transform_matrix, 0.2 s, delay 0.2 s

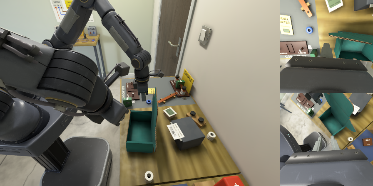R 443 -169 270, 13 47 -88, 84 -52 -15, 29. L 525 77 114, 8 1 -100, 5 -100 0, 0. Base. Camera 527 -431 579, -3 77 -64, 100 6 1
right matrix: 0.523 0.842 0.132 0.443 0.717 -0.518 0.465 -0.169 0.460 -0.149 -0.875 0.270; gripper: 0.029
left matrix: 0.995 0.047 0.084 0.525 0.046 -0.999 0.008 0.077 0.084 -0.004 -0.996 0.114; gripper: 0.000
base: 0.000 0.000 0.000

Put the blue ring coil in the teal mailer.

right matrix: 0.458 0.879 0.130 0.460 0.735 -0.457 0.501 -0.178 0.500 -0.134 -0.856 0.257; gripper: 0.024
left matrix: 0.996 0.007 0.091 0.533 0.006 -1.000 0.007 0.098 0.091 -0.006 -0.996 0.110; gripper: 0.040
